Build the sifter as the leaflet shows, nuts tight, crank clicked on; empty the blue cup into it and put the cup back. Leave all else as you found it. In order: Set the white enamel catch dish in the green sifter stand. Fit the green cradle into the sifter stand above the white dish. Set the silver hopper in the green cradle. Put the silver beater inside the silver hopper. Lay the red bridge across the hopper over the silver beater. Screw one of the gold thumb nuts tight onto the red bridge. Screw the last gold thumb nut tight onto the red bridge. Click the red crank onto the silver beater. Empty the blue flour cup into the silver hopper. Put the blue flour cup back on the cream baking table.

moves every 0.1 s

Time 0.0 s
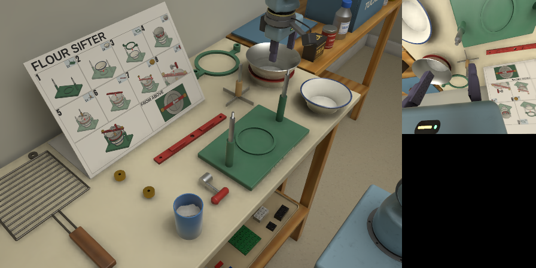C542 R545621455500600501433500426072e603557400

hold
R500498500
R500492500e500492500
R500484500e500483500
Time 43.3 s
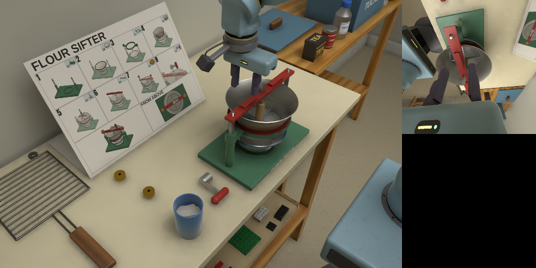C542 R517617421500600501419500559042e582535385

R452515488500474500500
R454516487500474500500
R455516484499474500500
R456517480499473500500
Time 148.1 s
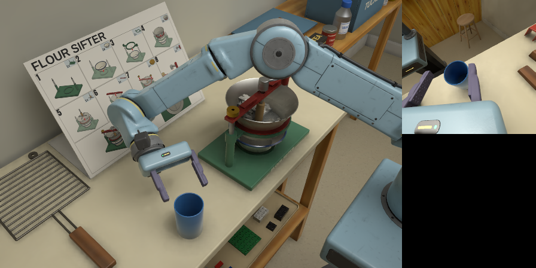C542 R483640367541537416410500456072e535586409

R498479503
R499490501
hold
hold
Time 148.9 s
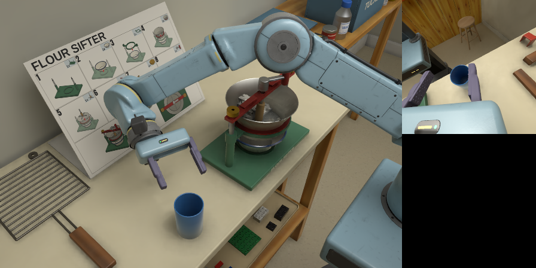C542 R482634368541536416410500456072e536584409

hold
hold
hold
hold
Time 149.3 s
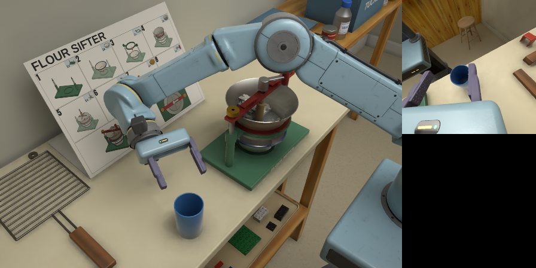C542 R482634368541536416410500456072e536584409

done
